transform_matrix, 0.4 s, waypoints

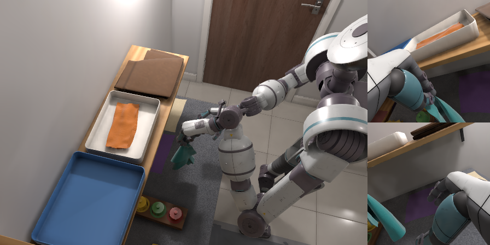R 465 -4 197, 36 71 -60, 91 -42 4, 85, tips 21 5 153, 30 111 155, 5 111 155. L 541 162 335, 25 5 -97, -90 -36 -26, 0, tips 20 -47 153, 29 -58 153, 6 -61 153. Base. Camera 420 898 1522, 10 -57 -82, -97 -23 4
right matrix: 0.223 0.908 0.355 0.465 0.562 -0.417 0.714 -0.004 0.796 0.041 -0.604 0.197; gripper: 0.085; thumb: 0.021 0.005 0.153; index: 0.030 0.111 0.155; middle: 0.005 0.111 0.155
left matrix: 0.366 -0.895 0.255 0.541 -0.930 -0.364 0.055 0.162 0.044 -0.257 -0.966 0.335; gripper: 0.000; thumb: 0.020 -0.047 0.153; index: 0.029 -0.058 0.153; middle: 0.006 -0.061 0.153
base: 0.000 0.000 0.000

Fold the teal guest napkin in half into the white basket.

right matrix: 0.206 0.849 0.486 0.445 0.367 -0.527 0.766 0.017 0.907 0.020 -0.420 0.175; index: 0.030 0.110 0.155; middle: 0.006 0.111 0.155
left matrix: 0.465 -0.849 0.251 0.539 -0.885 -0.458 0.087 0.163 0.041 -0.263 -0.964 0.336; thumb: 0.025 -0.076 0.141; index: 0.029 -0.041 0.145; middle: 0.007 -0.054 0.149
